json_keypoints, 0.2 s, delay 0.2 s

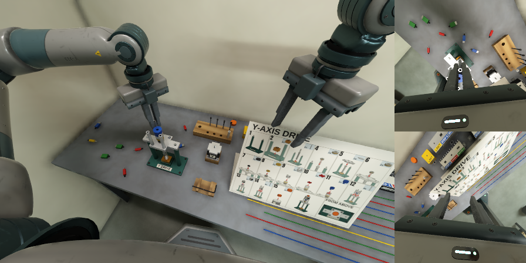R 404 -179 1107, 0 0 -100, -87 -50 0, 61. L 463 216 1010, -1 0 -100, 75 -66 -1, 11. Base. Head 9 50. Camera 131 12 1397, 63 10 -77, 15 -99 0
{"right": {"points": [404.0, -178.9, 1227.0, 439.0, -158.9, 1107.0, 369.2, -199.1, 1107.0]}, "left": {"points": [464.2, 215.5, 1129.7, 474.9, 205.8, 1009.6, 452.1, 226.0, 1009.8]}, "base": [0.0, 0.0, 0.000], "head": [0.151, 0.872]}

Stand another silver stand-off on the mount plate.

{"right": {"points": [404.2, -178.7, 1227.0, 439.1, -158.7, 1107.0, 369.3, -198.9, 1107.1]}, "left": {"points": [464.2, 215.7, 1125.1, 471.0, 209.4, 1005.0, 456.0, 222.6, 1005.1]}, "head": [0.151, 0.870]}
